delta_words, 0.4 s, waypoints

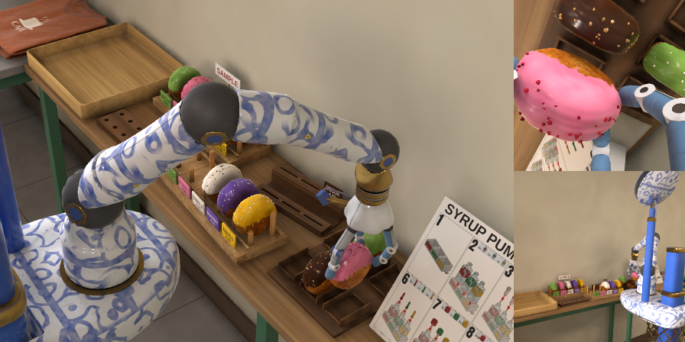R 238 1039 1090, 1 100 0, 81 -1 59, 74, tips 0 -83 145, 23 15 147, -21 14 147. Base. Camera 1170, 2 61 79, 100 -3 0

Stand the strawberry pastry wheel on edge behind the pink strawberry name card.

R left 50 up 55 away 62 cw 1 tipleft 1 close 15t500506501i494495497m506496498 B500500500
